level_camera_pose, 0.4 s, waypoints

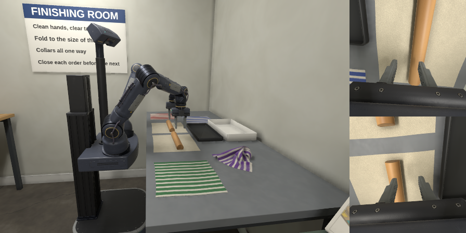R 40 329 1151, 0 100 0, 99 0 15, 44. L -8 332 1417, 0 100 0, -99 0 -15, 44. Base. Camera 401, 0 22 97, 100 -1 0
R510582538500600500599500515044 L498583604500600500401500485044 B500500500

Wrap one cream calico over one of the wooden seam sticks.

R514583560500600501599500515038 L505584612500600500401500485038
